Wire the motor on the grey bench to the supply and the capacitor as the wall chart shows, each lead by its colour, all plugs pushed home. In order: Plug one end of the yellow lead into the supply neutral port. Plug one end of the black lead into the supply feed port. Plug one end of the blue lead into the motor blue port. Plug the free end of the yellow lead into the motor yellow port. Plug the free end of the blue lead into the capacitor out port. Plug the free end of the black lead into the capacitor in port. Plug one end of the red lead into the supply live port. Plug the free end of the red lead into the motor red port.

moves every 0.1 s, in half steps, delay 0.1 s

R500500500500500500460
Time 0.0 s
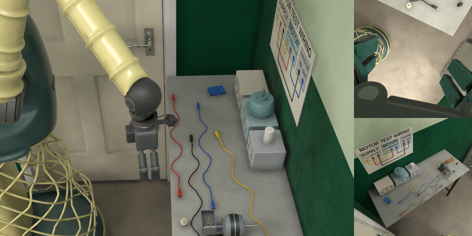C543 R478728450500600500515500401112e403606520

R505506511500492500460e507502507
R513516527500478500460e516506521
R522528545500468500460e519508521
R531536559500466500464e515508512
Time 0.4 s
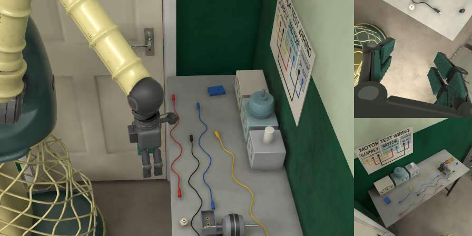C543 R480730454499600500525500403065e405607522

R536544570500466500500
R543554582500466500500
R549560590499466498500
R550562596499466498500e536516512
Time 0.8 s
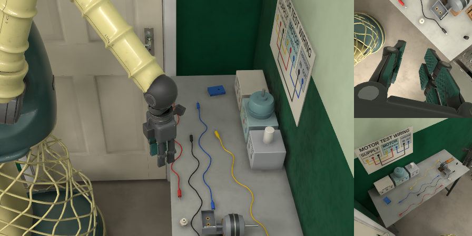C543 R488741470499600500550500413037e409609524

R550562599502466499500e542520513
R550562599502468499500
R550562596502468499500
R551562598502466499500
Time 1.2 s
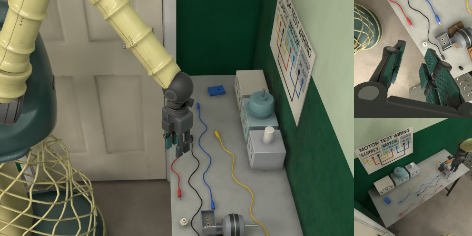C543 R499755492499600499570500428037e418613528

R551562598502466499500
R550564596501466497500
R553564597501466497500
R551562598502466499500
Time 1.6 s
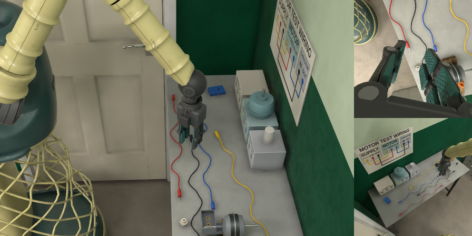C543 R510769513499600499586500449037e430621532

R551562598502468499500
R550562596502468499500
R551564598502466499500
R553564597501466497500
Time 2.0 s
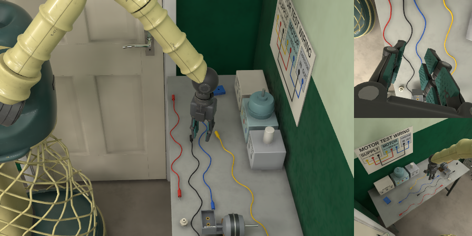C543 R522785537499600499597501475037e446634539

R552562595501466497500
R549560595502466499500e547562536
R545556585502468499500e543560534
R541554578501466497500e541556526
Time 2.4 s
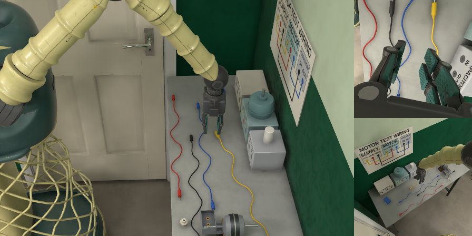C543 R532797555499600499600501498037e454644546

R535548565501466497500e536550515
R528542551502468499500e530544509
R521536536502472499500
R513530525502480499500
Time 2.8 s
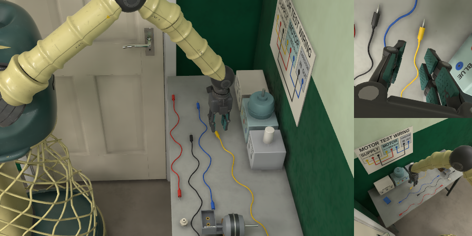C543 R538807568499600499597501522037e462656550

R509520513501490497500
hold
hold
hold
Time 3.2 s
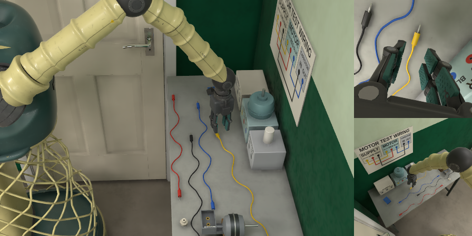C543 R540811570500600500596500529037e465660551

hold
R500516500500500500484
R500530500
R502542499
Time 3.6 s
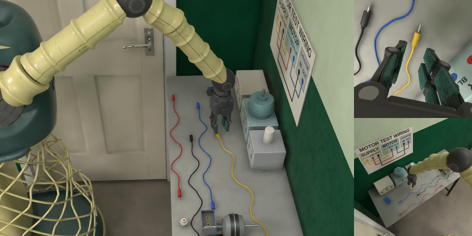C543 R540813570500600500596500529025e465661551

R503546501
R501544502
R500536500500502500500
R500526500
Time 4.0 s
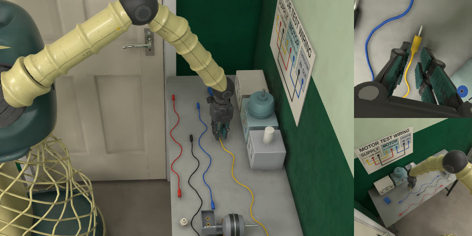C543 R540822570500600500596500529021e469668552

R500518500
R500508500
hold
hold
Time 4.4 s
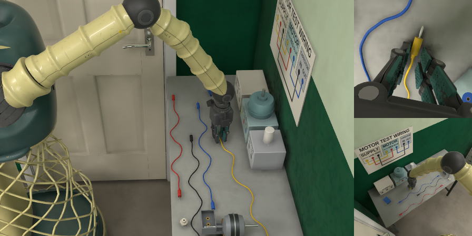C543 R540826570500600500596500528021e471671552

R500500500500500500480
R500500500
hold
hold
hold
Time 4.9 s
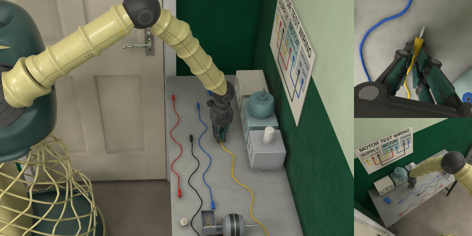C543 R540826570500600500596500528011e471671552

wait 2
Re510500467
Re518500443
Re518502439
Re517506441
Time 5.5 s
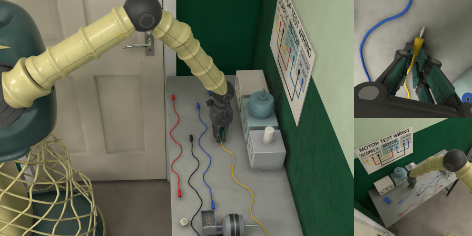C543 R540826570500600499596500528011e473671546

Re516508440
R499500503e518510439
Re517512437
Re515516435
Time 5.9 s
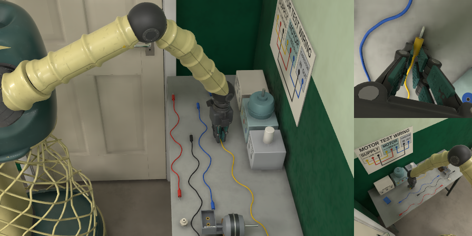C543 R540826570500600499596500528011e476672533

Re515520435
R498500501e514522434
Re516528433
Re515532431
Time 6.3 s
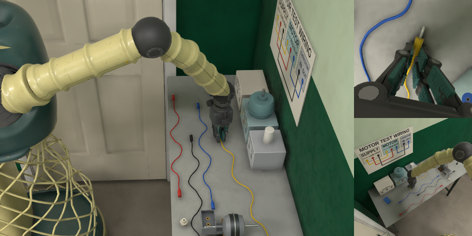C543 R540826570500600499596500528011e480677520

Re514538429
Re512542430
Re510546431
Re510554431
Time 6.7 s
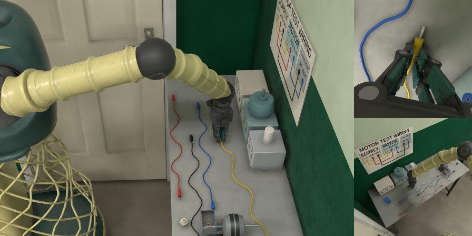C543 R540826570500600499596500528011e483685505

Re507554434
R499490503502506499500e503534453
R499472506502514499500e497500481
R497454518500528500500e493472507
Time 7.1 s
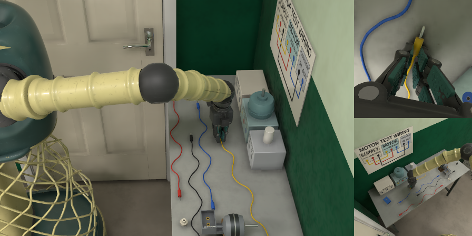C543 R541825570500600500596500527011e484694492

R496444534501544502500e493462526
R494452556501554502500e496464550
R493470581500556500500e501474575
R492488595500556500500e504486590
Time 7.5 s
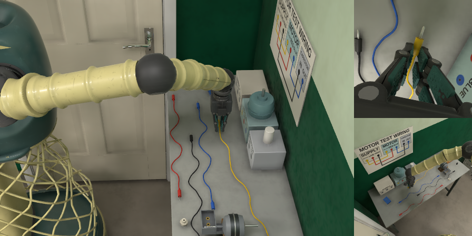C543 R540814578500600501600500496011e483687497

R491496601500556500500e502492596
R491498601500556500500e500496595
R490498599502556499500e497498595
R491500601502556499500e492500595
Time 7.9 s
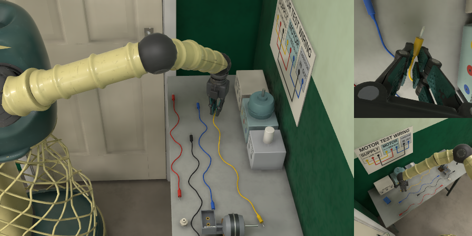C543 R538813599500600499589500455011e483685518

R491500601502556499500e490504595
R491498601502556499500e488508596
R490498599502556499500e484510594
R497500595500556500500e486522585
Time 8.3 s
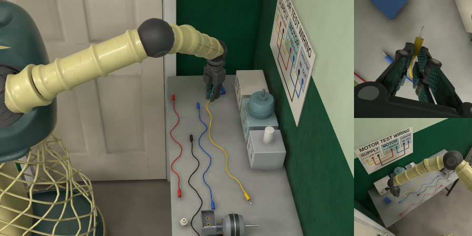C543 R536813621500600500562500422011e481686539

R505504589500556500500e489534576
R521508570502556499500e492536565
R536512545502556499500e492538550
R541512523502542499500e497538533
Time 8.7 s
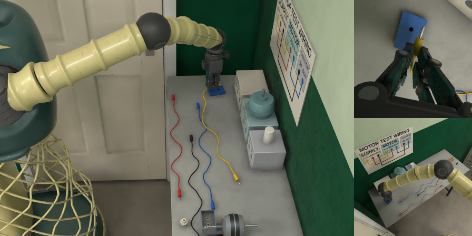C543 R537814640500600499524500403011e478693556

R537510509501520497500e502532518
R526506500e502518506
hold
hold
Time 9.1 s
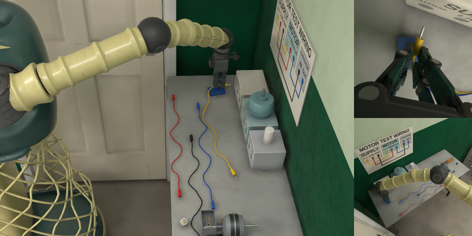C543 R545816643500600500504500400011e478700561

hold
hold
R503500501
R507500503501500502500
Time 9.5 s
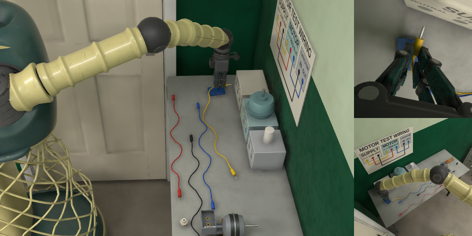C543 R545816643501600500504500400011e478700561

R508500505
R508500505
R509500506
R508500505
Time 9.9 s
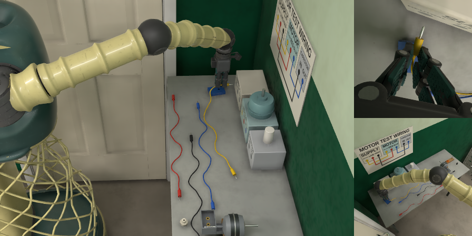C543 R547816644500600500504500400011e479702562

R509500503
R511500502
R510500501
R512500500
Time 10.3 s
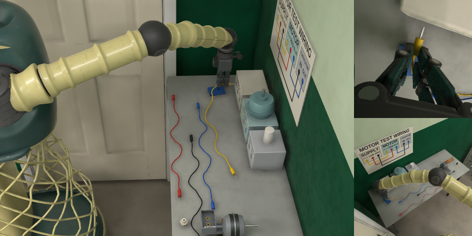C543 R549816645500600500504500400011e479704563

R512500500
R510500501
R510498501
R510498501
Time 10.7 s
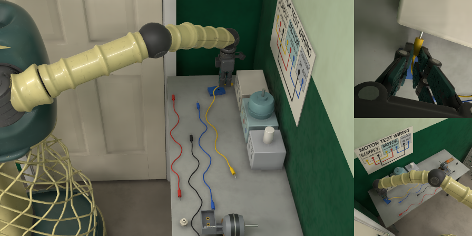C543 R551816645500600500504500400011e479707564

R513498501
R514498500
R513500501
R513500501
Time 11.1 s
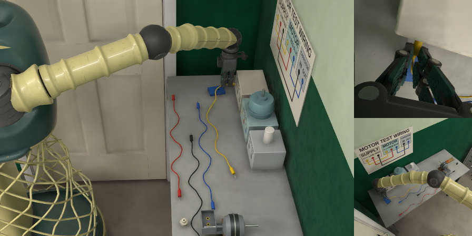C543 R553816645499600500504500400011e479709565

R516500502
R519500500
R520500501
R520500501
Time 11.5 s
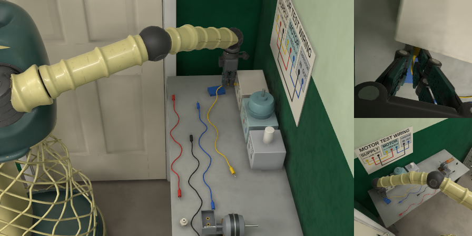C543 R555816645499600500504500400011e479711566

R503502501500500500500
R502502499501500497500
hold
hold
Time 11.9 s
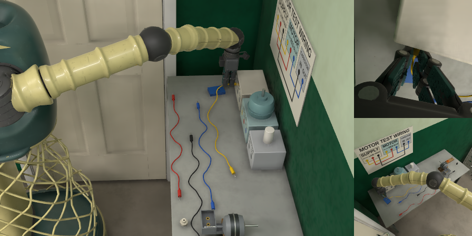C543 R555816645498600500504500400011e479711566

hold
hold
R500500500
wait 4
R500500500500500500517
hold
hold
hold
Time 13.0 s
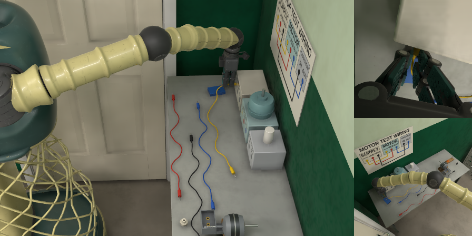C543 R555816645498600500504500400011e479711566

hold
hold
R497490499
R494470499501500497500
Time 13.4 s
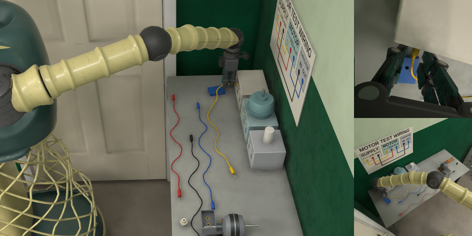C543 R555816645498600500504500400028e479711566

R480460494501496497500
R452464481500488500500
R433476460500474500508
R426486433500460500500e503414424
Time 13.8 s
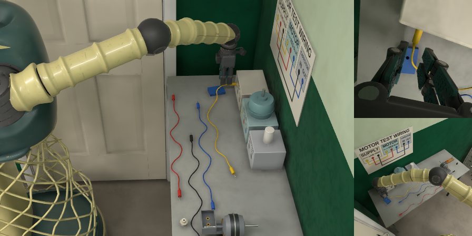C543 R550810643500600500508500400028e478699562

R426494412498450501500e506426406
R442498395499446503500e507442396
R451500384499446503500e507452389
R455500379499446503500e505460385
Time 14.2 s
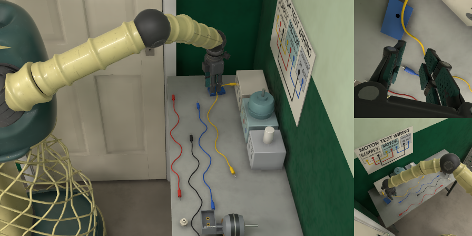C543 R535808625501600500542500409036e479682543

R458498380498446501500e502468385
R458500380498446501500
R459502381499448503500
R459502381498448501500e490484388
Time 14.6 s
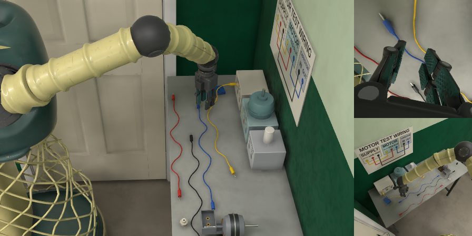C543 R526808599501600500574500433036e479674518

R461506392498446501500e488494393
R466512403498446501500e489504405
R472522420497448502500e494514421
R478534440498448501500
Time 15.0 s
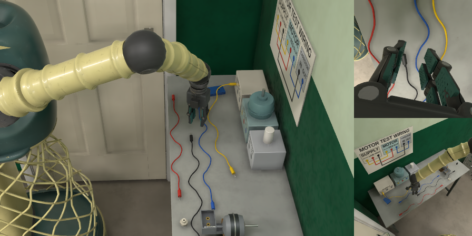C543 R518809575501600501595499468036e476671495

R484540460498452501500
R489538476498466501500
R493526490498482501500
R496512498500492500500
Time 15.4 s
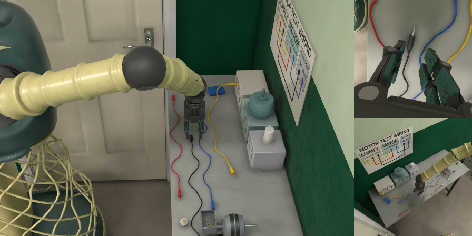C543 R514817566500600500600500501036e477676486

hold
R500500500
hold
R499504498500500500484
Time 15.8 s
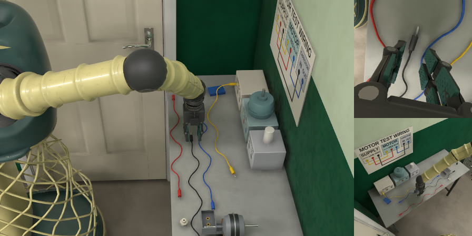C543 R513818565500600500600500505036e477677485

R495514496500502500500
R494522494
R495526496e507514503
R497524499e508518502
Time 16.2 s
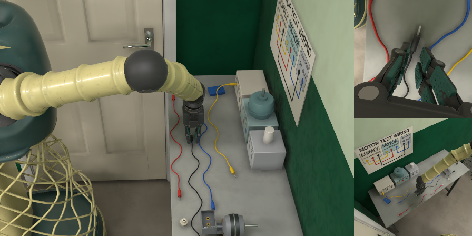C543 R513821564500600500600500504020e478679486

R498520501
R500512500
hold
hold
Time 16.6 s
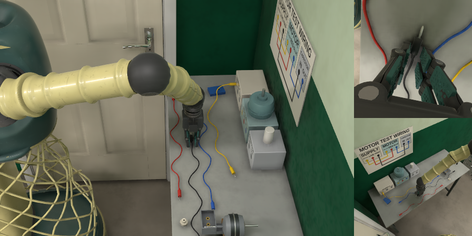C543 R513826564500600500600500504020e479681487

R498500501500500500480
R498500501
hold
hold
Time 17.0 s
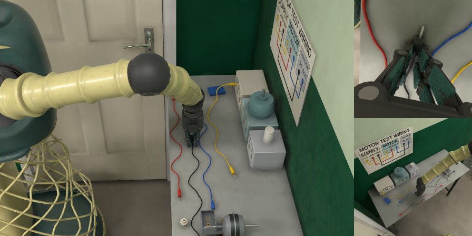C543 R512826564500600500600500504011e479681487

hold
hold
R502482503500508500500
R504462509500520500500
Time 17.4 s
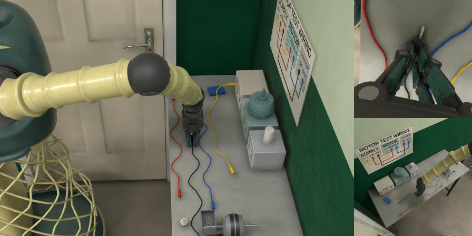C543 R512826564500600500600500503011e479681487

R507448522500536500500
R514448536498548501500e491468530
R527460561498554501500e501482554
R537478579500556500500e510496574
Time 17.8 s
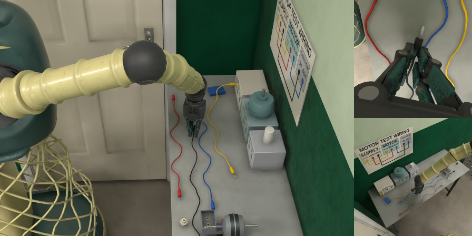C543 R515815570500600500596500474011e477675490

R540492588500556500500
R540498588502556499500
R540500588502556499500
R540498588502556499500e509516587
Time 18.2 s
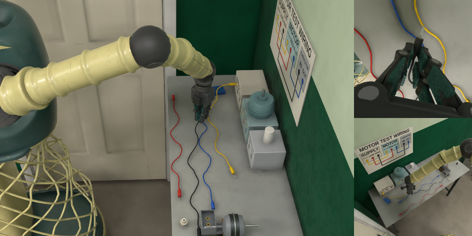C543 R524813589499600500577500436011e479675508

R540498588501554497500e505518585
R542500587501554497500e503524586
R545504578502556499500
R551506565502556499500
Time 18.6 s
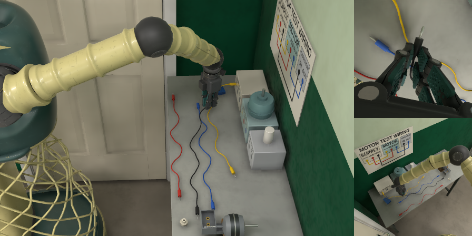C543 R533813608499600500544500410011e480680528

R554508544501556497500
R551510524501550497500
R543510511502530499500
R533508503500512500500e508528505
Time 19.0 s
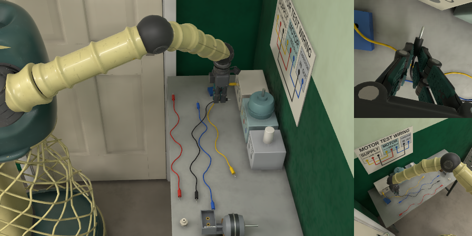C543 R544815617500600500506500400011e480686541

R519504497
hold
hold
hold
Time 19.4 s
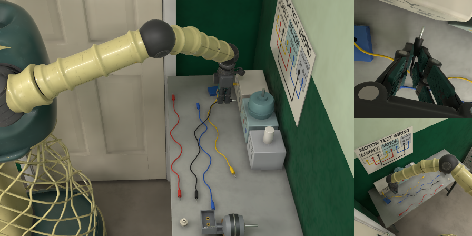C543 R547816617499600500504500400011e482691542

R500500500
hold
R504500502
R508498505
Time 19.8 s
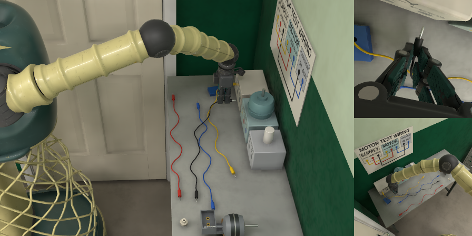C543 R548816617500600500504500400011e482690542

R509500503
R509500503502500499500
R508500502
R508500502
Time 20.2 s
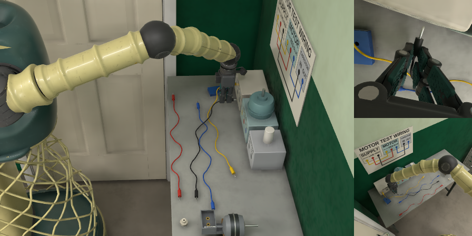C543 R550816618500600500504500400011e482692543

R510500501
R510500501
R510498501
R510498501
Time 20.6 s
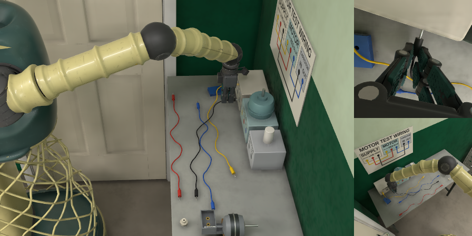C543 R552816618500600500504500400011e482693543

R510498501
R512498500499500498500
R512498500
R513498501
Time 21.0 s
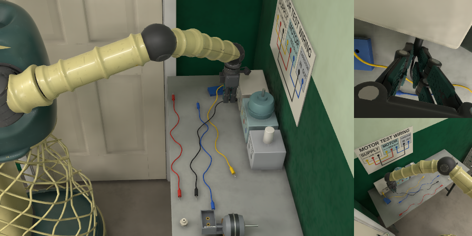C543 R554816618500600500504500400011e483695544

R512498500
R514498500
R517500501
R517500501
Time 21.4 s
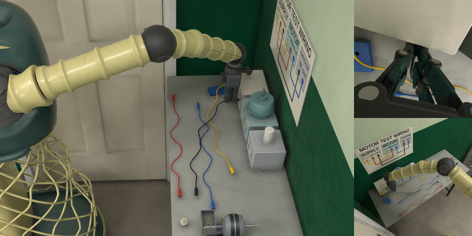C543 R555816618499600500504500400011e483697544

R516498499
R519498500
R503502501500500500500
R502500499501500497500
